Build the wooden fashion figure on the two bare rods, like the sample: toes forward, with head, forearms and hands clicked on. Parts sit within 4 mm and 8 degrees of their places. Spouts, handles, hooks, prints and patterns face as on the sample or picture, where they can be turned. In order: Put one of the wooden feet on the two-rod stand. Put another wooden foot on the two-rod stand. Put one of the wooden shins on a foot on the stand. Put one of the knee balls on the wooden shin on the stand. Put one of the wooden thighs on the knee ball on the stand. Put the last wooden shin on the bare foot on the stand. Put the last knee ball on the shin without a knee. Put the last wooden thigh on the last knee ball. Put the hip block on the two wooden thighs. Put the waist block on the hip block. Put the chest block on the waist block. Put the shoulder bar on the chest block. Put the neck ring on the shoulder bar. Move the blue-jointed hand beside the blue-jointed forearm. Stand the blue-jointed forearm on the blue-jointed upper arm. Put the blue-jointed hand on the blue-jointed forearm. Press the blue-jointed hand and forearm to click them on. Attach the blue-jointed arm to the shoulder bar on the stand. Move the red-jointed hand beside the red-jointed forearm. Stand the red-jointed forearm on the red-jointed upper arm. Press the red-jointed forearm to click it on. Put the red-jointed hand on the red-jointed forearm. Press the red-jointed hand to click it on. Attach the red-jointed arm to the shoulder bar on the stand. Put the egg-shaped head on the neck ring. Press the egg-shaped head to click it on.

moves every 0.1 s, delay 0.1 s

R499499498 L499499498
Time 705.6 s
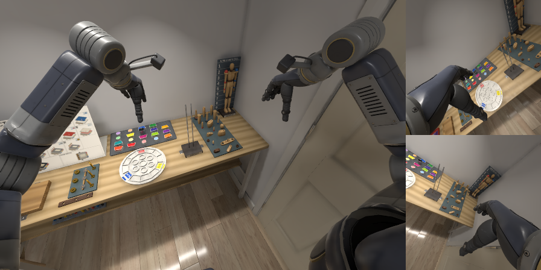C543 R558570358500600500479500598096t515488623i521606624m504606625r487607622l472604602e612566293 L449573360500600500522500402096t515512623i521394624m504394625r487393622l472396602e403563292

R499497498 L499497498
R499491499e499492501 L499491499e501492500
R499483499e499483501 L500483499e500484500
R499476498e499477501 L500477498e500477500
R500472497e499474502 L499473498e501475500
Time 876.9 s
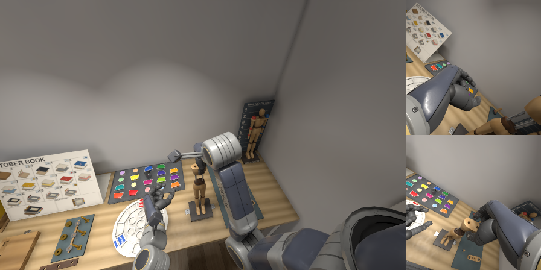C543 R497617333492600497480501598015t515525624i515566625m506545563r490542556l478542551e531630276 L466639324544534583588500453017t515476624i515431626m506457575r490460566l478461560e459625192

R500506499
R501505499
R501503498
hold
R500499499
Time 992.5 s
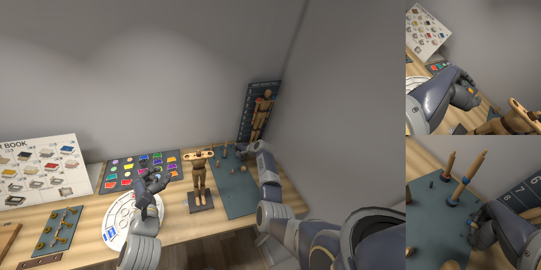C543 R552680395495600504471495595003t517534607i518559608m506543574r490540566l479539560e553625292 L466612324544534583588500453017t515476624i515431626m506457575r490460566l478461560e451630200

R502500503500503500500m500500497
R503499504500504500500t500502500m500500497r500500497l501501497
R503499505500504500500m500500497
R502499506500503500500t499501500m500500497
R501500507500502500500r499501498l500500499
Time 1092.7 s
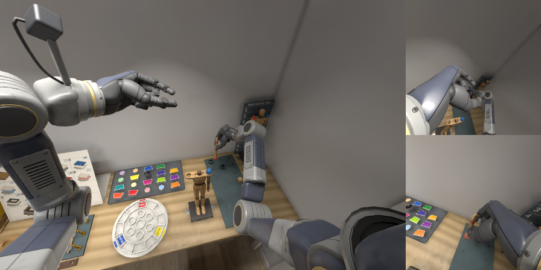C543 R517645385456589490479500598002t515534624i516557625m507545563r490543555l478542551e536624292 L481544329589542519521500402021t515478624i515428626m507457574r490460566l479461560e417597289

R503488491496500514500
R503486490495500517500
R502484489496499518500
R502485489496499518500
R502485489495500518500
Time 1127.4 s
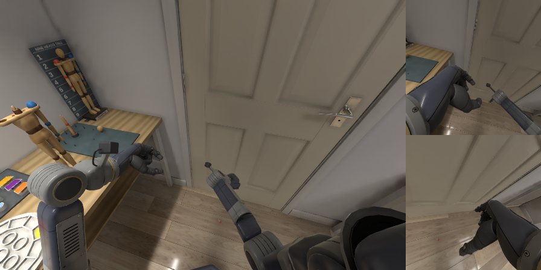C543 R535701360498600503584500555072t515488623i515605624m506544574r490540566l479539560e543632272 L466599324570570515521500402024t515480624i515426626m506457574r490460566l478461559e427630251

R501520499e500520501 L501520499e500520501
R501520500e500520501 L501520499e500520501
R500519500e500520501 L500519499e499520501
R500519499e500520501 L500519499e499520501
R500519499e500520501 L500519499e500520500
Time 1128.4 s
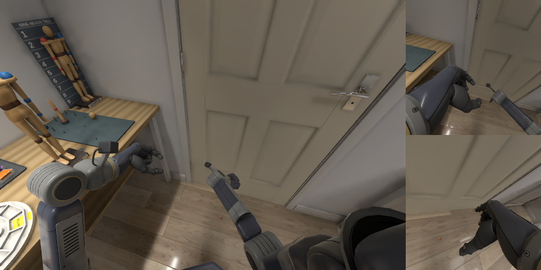C543 R535701361498600503584500555072t515488623i515605624m506544574r490540566l479539560e543632272 L466599324570570515521500402024t515480624i515426626m506457574r490460566l478461559e426630251

R500515499e500521499 L500515499e496518506
R500511499e500516500 L500511499e497514505
R500507500e500509501 L500507499e499509502
R500504500e499504501 L501504499e500504500
hold
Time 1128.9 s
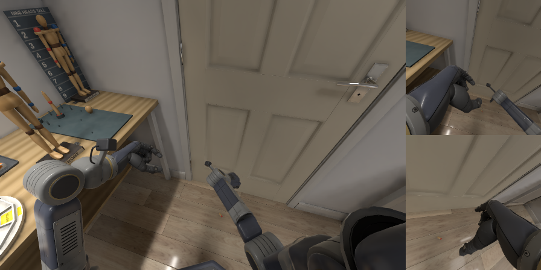C543 R535699360498600503584500555072t515488623i515605624m506544574r490540566l479539560e543634272 L466597324570570515521500402024t515480624i515426626m506457574r490460566l478461559e425629253

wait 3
L500500499
hold
L500500499
R500501499 L500501499
R500504499e500504501 L500504499e501504500
R500507499e500508501 L500507499e500508501
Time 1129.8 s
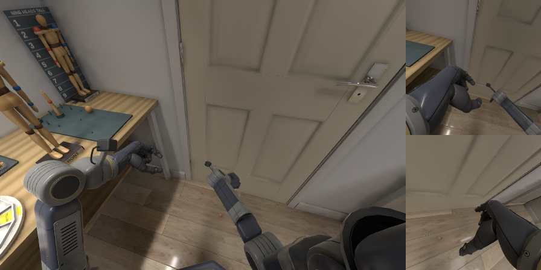C543 R535700360498600503584500555072t515488623i515605624m506544574r490540566l479539560e543634272 L466598324570570515521500402024t515480624i515426626m506457574r490460566l478461559e425630253

R501510500e500511501 L501510499e499511501
R500513500e500514501 L501513499e499514501
R500517500e500518501 L500517499e500518500
R500520499e500520501 L500520499e501520500
R500523499e499520501 L500523500e502522497
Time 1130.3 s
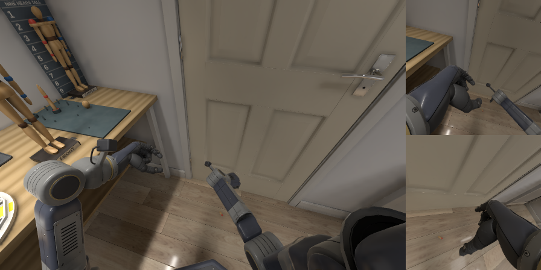C543 R535700361498600503584500555072t515488623i515605624m506544574r490540566l479539560e543633272 L466598324570570515521500402024t515480624i515426626m506457574r490460566l478461559e425629253

R500526499e499520502 L500526500e504523494
R500524500e499520502 L500524499e503522496
R501520500e500520501 L501520499e500521500
R501518500e500520500 L501518499e499520501
R500519499e500520500 L500519499e499520501
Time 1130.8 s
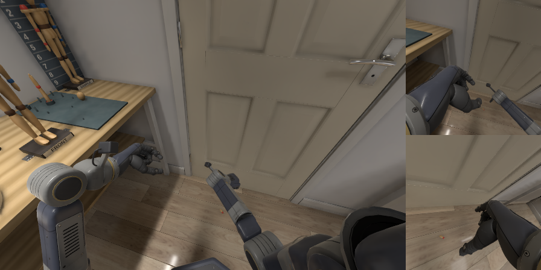C543 R535701361498600503584500555072t515488623i515605624m506544574r490540566l479539560e543632272 L466599324570570515521500402024t515480624i515426626m506457574r490460566l478461559e426630251

R500520499e500520501 L500520499e499520500
R500520499e500520501 L500521499e500520500
R500519500e500520501 L500519499e500520501
R500520500e500520501 L500520499e500520501
R500519500e500520500 L501519499e499520501
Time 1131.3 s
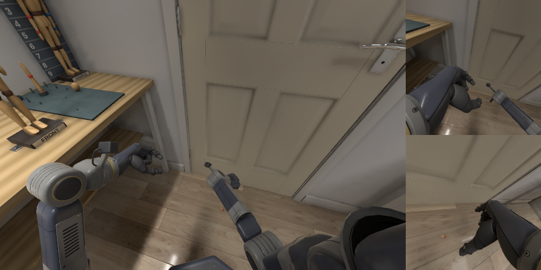C543 R535701361498600503584500555072t515488623i515605624m506544574r490540566l479539560e543632272 L466599324570570515521500402024t515480624i515426626m506457574r490460566l478461559e426630251

R500520499e499520500 L500520500e500520500
R500520499e499520500 L500520500e500520500
R501519499e500520500 L500520499e500520500
R500518500e500520501 L500519499e500520501
R500520500e500520501 L500520499e501521500
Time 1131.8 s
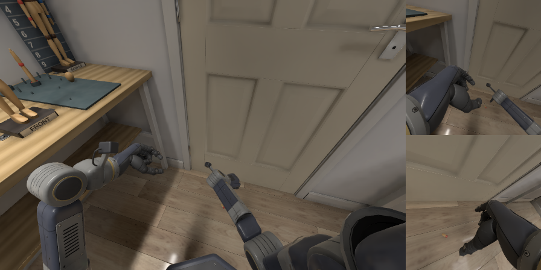C543 R535701360498600503584500555072t515488623i515605624m506544574r490540566l479539560e543633272 L466599324570570515521500402024t515480624i515426626m506457574r490460566l478461559e426630251

R500521500e500520501 L501520499e500521500
R500520500e500520501 L501519499e499520501
R500518500e500520500 L500519499e499520501
R500520499e500520500 L500520500e500521500
R500520499e500520500 L500520500e500520500
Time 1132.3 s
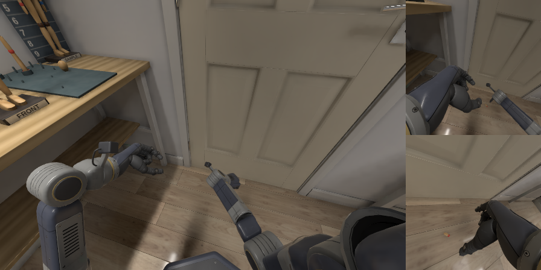C543 R535701361498600503584500555072t515488623i515605624m506544574r490540566l479539560e543632273 L466599324570570515521500402024t515480624i515426626m506457574r490460566l478461559e426630251

R500519500e500520500 L500519499e499520501
R501519500e500521500 L500519499e499520501
R500520500e500521501 L500520499e500521500
R500521499e500521501 L500521500e500521500
R500520500e500521500 L501521500e500521500
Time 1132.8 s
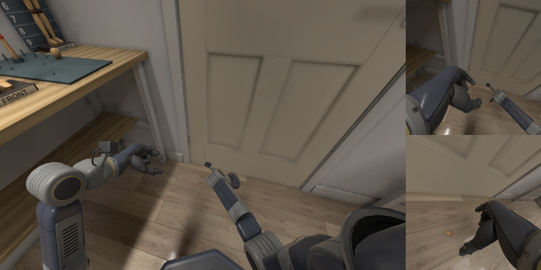C543 R535701361498600503584500555072t515488623i515605624m506544574r490540566l479539560e543632273 L466599324570570515521500402024t515480624i515426626m506457574r490460566l478461559e426629251

R501521500e499521500 L500521499e500521499
R500520500e499520500 L500520499e500521500
R500520499e500520501 L500520499e500520501
R500519500e500520501 L500519500e500520501
R500520500e500520501 L500520500e500520500
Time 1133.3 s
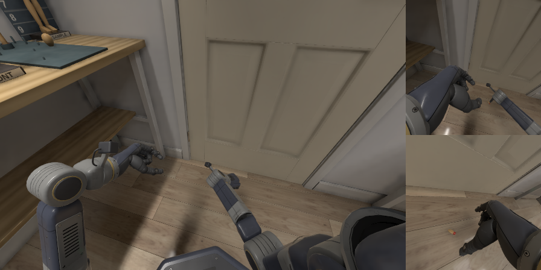C543 R535701361498600503584500555072t515488623i515605624m506544574r490540566l479539560e543632273 L466599324570570515521500402024t515480624i515426626m506457574r490460566l478461559e426630251

R500519500e500520501 L501520499e500520500
R500520499e500520500 L501520499e500520500
R500519499e500520500 L500519499e500520501
R500517500e500520500 L500517500e498519503
R500513500e500520500 L500513500e495517507
